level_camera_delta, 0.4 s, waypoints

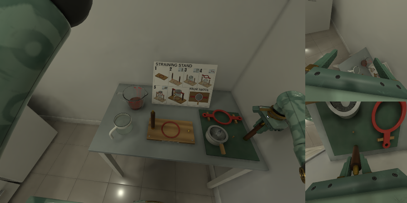R 548 558 327, 0 100 1, 5 -1 100, 24. L -427 112 230, -21 67 71, 73 -37 57, 110. Base. Head 6 47. Camera 684, 0 73 68, 100 0 0

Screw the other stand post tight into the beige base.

R474455515499471500476 L500500500500500500500 B500500500
